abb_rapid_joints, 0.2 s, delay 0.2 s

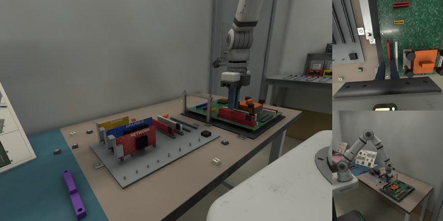R joints 32 34 117 1 29 -40, 457 -248 82, 0 0 -100, 12 -99 0, 13. Torso joints 514. Base. Camera 83 274 268, 81 -50 -32, -54 -84 -3
MoveAbsJ [32.0,33.9,116.8,0.5,29.2,-39.5], vmax, fine, tool0;
g_MoveTo 12.6;
Set_torso [513.8];
Set_base [0.0,0.0,0.0];

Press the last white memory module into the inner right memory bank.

MoveAbsJ [21.5,34.0,116.2,0.5,29.6,-29.0], vmax, fine, tool0;
g_MoveTo 15.6;
Set_base [0.1,0.0,0.0];
